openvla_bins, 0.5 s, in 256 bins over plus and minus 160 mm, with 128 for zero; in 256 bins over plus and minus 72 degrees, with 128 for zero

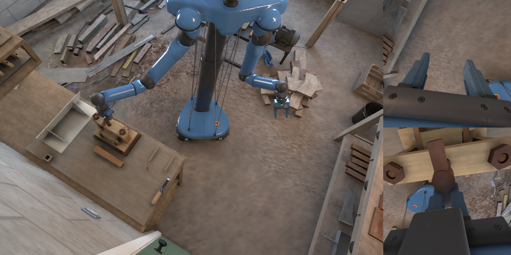R -539 -70 1450, -5 39 92, -89 -44 14, 17. L 611 -80 1512, 22 77 59, -95 2 32, 60. Base. Camera 2443, 5 -39 -92

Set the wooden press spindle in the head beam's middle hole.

134 132 127 126 143 163 1 128 128 128 128 128 128 162 128 128 128
